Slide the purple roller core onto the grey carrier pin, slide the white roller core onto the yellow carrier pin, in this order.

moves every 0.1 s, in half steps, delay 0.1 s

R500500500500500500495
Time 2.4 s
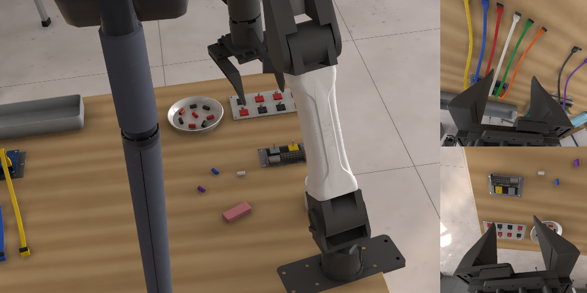C541 R501703524500600497405500470075 L360704478501600499405500469075

R492504492508496502500
R483510478520490507472
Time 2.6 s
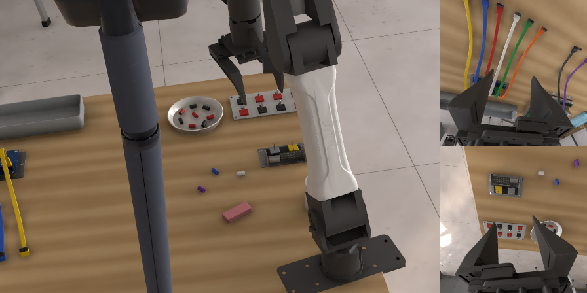C541 R501703524500600498405500470070 L360704478501600499405500469075

R463522455536482513500
R444532430551476519477
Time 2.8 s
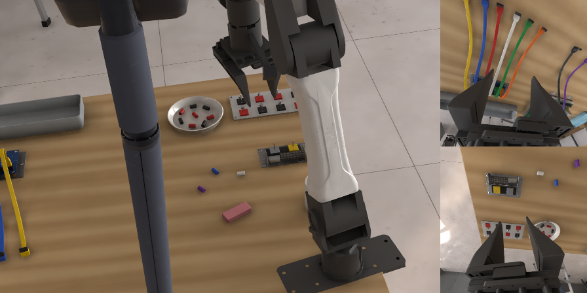C541 R500704522498600504406499467043 L360704478501600499405500469075

R428542412557472528500
R425548402559470532500
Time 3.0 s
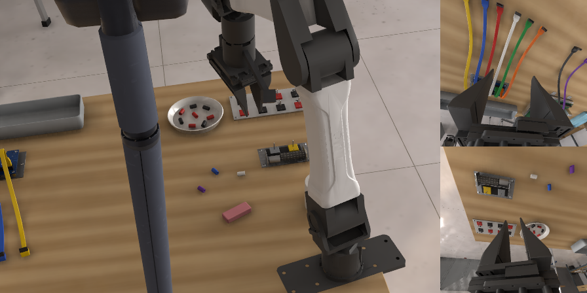C541 R494707516490598519409499459025 L360704478501600499405500469075

R427554400555472535500
R427554400551472539500
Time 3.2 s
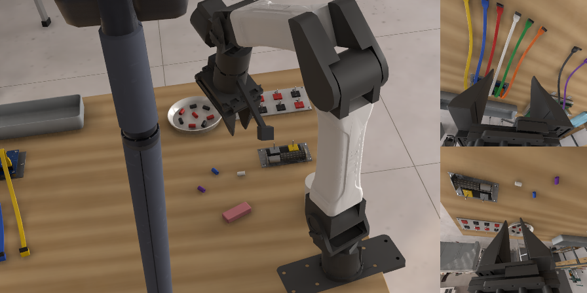C541 R487710508478591535413498451025 L360704478501600499405500469075

R432554408545472541500
R442552424537474539500
